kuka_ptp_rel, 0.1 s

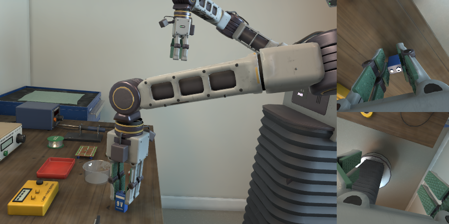R joints 124 40 -104 93 -64 97 -129, 562 -166 339, 0 0 -100, 0 -100 0, 112. L joints 99 35 -119 63 -71 72 -92, 713 305 43, 0 -1 -100, -91 42 0, 25. Torso joints 282. Camera 695 908 389, -11 -97 -23, -99 8 10

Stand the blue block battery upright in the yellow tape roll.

L: PTP_REL {A1 0.59, A2 -0.17, A3 0.26, A4 0.42, A5 0.04, A6 0.63, A7 0.34}
L: GRIP(0.0)
